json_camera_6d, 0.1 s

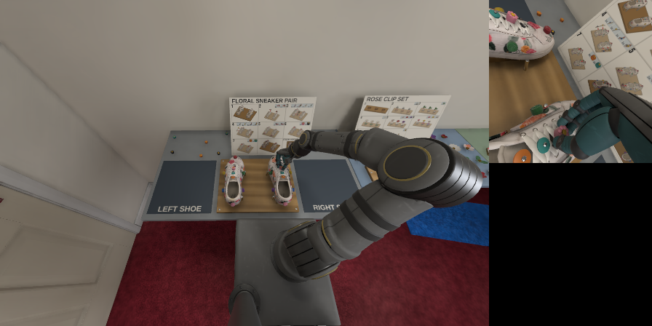R 165 15 733, 0 77 64, -46 -56 69, 10, tips 13 24 105, 21 47 106, 6 47 105. Base. Head 0 56. Camera 1536, 0 -56 -83
{"arm": {"position": [0.165, 0.015, 0.733], "rotation": [-0.889, 0.293, -0.352, -0.458, -0.564, 0.687], "gripper": 0.010, "thumb": [0.013, 0.024, 0.105], "index": [0.021, 0.047, 0.106], "middle": [0.006, 0.047, 0.105]}, "base": [0.000, 0.000, 0.000], "head": [0.000, 0.978]}

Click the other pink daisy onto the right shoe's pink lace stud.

{"arm": {"position": [0.159, -0.005, 0.719], "rotation": [-0.885, 0.303, -0.354, -0.466, -0.567, 0.680], "gripper": 0.012, "thumb": [0.013, 0.024, 0.105], "index": [0.021, 0.047, 0.106], "middle": [0.006, 0.049, 0.105]}, "base": [0.000, 0.000, 0.000], "head": [0.000, 0.978]}
